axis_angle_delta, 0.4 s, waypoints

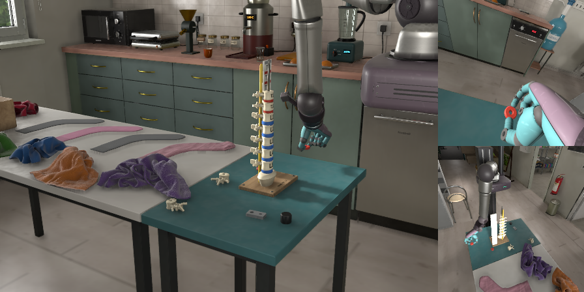R 411 -340 40, 32 -9 -94, -26 -97 1, 11, tips 17 28 106, 18 65 108, 6 44 67, -10 41 60, -21 40 54. Base. Camera -64 1127 561, 45 -83 -32, -88 -47 -1

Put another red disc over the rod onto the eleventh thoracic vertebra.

position: -1.7 3.2 12.0; rotation: -0.11 0.25 -0.96 4.3; gripper: 0.0; thumb: 0.0 0.3 -0.1; index: 0.1 -0.6 -0.2; middle: 0.0 0.0 -0.2; ring: 0.0 0.1 -0.2; little: 0.0 0.1 -0.2
base: -0.1 0.0 0.0
